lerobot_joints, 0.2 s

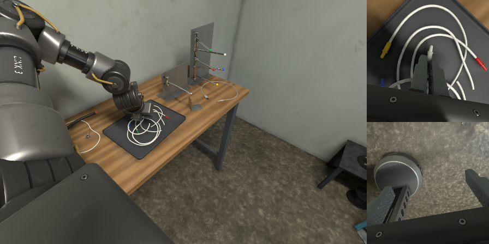R joints -4 138 17 121 -68 45 139, 363 -433 1106, 0 0 -100, 0 -100 0, 110. L joints -38 114 6 121 -40 -32 -20, 454 560 830, 46 29 -84, 54 -84 0, 5. Torso joints 638. Base. Head 40 43. Camera 113 53 1339, 56 47 -68, 64 -76 0
{"right_j1.pos": -3.8, "right_j2.pos": 138.0, "right_j3.pos": 17.4, "right_j4.pos": 120.7, "right_j5.pos": -68.3, "right_j6.pos": 45.0, "right_j7.pos": 139.2, "right_grip.pos": 100, "left_j1.pos": -38.3, "left_j2.pos": 114.3, "left_j3.pos": 5.7, "left_j4.pos": 121.3, "left_j5.pos": -40.0, "left_j6.pos": -31.7, "left_j7.pos": -19.6, "left_grip.pos": 4, "t1.pos": 638.1, "forward.pos": 0.0, "left.pos": 0.0, "turn_left.pos": 0.0, "pan.pos": 40.1, "tilt.pos": 43.0}

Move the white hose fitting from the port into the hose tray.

{"right_j1.pos": -3.8, "right_j2.pos": 138.0, "right_j3.pos": 17.4, "right_j4.pos": 120.7, "right_j5.pos": -68.3, "right_j6.pos": 45.0, "right_j7.pos": 139.2, "right_grip.pos": 100, "left_j1.pos": -38.3, "left_j2.pos": 114.4, "left_j3.pos": 5.7, "left_j4.pos": 121.3, "left_j5.pos": -40.0, "left_j6.pos": -31.7, "left_j7.pos": -19.5, "left_grip.pos": 23, "t1.pos": 638.1, "forward.pos": 0.2, "left.pos": 0.0, "turn_left.pos": 0.0, "pan.pos": 40.1, "tilt.pos": 43.0}
